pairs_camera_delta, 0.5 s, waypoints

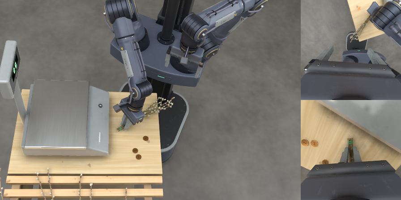R -107 106 1620, -32 65 69, -60 -70 38, 14. L 120 -119 1439, -12 55 83, -92 -37 11, 110. Camera 1423, 12 -55 -82

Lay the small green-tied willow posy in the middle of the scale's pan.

R: position x=+5 y=-25 z=-36 rotation rx=-0.1 ry=+0.0 rz=+0.0 grip=-4 | L: position x=+0 y=+0 z=+0 rotation rx=-0.1 ry=+0.0 rz=+0.0
